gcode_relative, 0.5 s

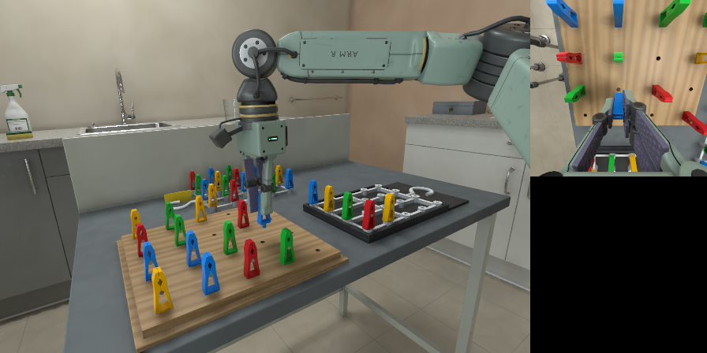R 624 177 97, 0 0 -100, 92 39 0, 12. Camera 146 228 281, 96 -11 -27, -13 -99 -4

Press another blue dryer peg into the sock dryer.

G91 G1 X30.7 Y-90.2 Z47.8 A0.0 B0.0 C0.0 S6.3
